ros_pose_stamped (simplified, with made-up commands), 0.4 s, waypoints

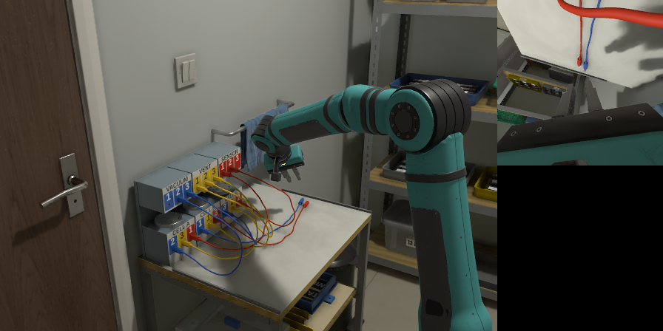R 771 -197 130, 17 -56 -81, 69 66 -31, 20. Base. Camera -283 763 769, 74 -55 -39, -61 -79 -2
pose: {position: {x: 0.7709, y: -0.1973, z: 0.1299}, orientation: {x: 0.333, y: 0.891, z: -0.246, w: 0.189}}
gripper: {position: 0.0204}
base: {forward: 0.0000, left: 0.0000, turn_left: 0.000}

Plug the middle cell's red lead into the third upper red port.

pose: {position: {x: 0.7892, y: -0.2713, z: 0.0644}, orientation: {x: 0.444, y: 0.829, z: -0.312, w: 0.133}}
base: {forward: -0.0001, left: 0.0001, turn_left: 0.000}
